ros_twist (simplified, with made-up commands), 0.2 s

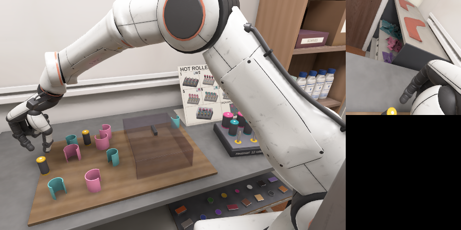R 473 636 126, -1 0 -100, 26 97 0, 18, tips 21 39 177, 21 95 179, 9 62 105, -14 57 94, -30 55 85. Base. Camera -115 283 540, 87 -12 -47, -13 -99 2

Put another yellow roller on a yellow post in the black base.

twist: {linear: {x: 0.000, y: 0.017, z: -0.068}, angular: {x: 0.00, y: 0.00, z: 0.00}}
gripper: {position: 0.018}
thumb: {thumb_x: 0.000, thumb_y: 0.000, thumb_z: 0.000}
index: {index_x: 0.000, index_y: 0.000, index_z: 0.000}
middle: {middle_x: 0.000, middle_y: 0.000, middle_z: 0.000}
ring: {ring_x: 0.000, ring_y: 0.000, ring_z: 0.000}
little: {little_x: 0.000, little_y: 0.000, little_z: 0.000}
cmd_vel: {linear: {x: 0.000, y: 0.000}, angular: {z: 0.00}}
